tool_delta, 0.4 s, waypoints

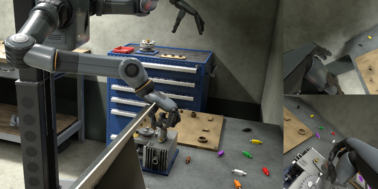R 90 414 903, 4 100 1, 98 -3 -17, 1, tips 17 34 107, 25 59 109, 6 44 66, -13 41 57. L 211 159 1392, 0 100 0, -100 0 9, 96, tips 17 13 122, 29 -106 123, 6 -107 125, -18 -107 121. Base. Camera 522, 1 32 95, 100 -4 0

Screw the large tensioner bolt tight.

R499498502497497591499t502505497i500494497m500500498r500500500 L500499500 B500500500
